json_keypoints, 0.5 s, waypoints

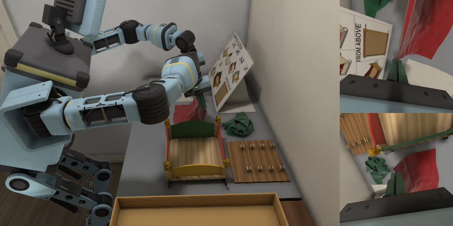R 628 -93 911, 27 -6 -96, -94 21 -28, 2. L 676 138 912, 27 -6 -96, -94 21 -27, 2. Base. Camera 351 -964 1527, 12 81 -58, 98 -20 -7
{"right": {"points": [595.3, -85.6, 1026.7, 638.0, -95.4, 914.4, 617.5, -90.7, 908.4]}, "left": {"points": [643.8, 145.6, 1027.2, 665.6, 140.7, 908.8, 686.1, 136.2, 914.7]}, "base": [0.0, 0.0, 0.000]}

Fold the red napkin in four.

{"right": {"points": [596.4, -86.6, 1026.3, 638.8, -96.6, 914.0, 618.3, -91.9, 907.9]}, "left": {"points": [644.9, 145.0, 1026.9, 667.1, 140.1, 908.6, 686.5, 135.8, 914.2]}}
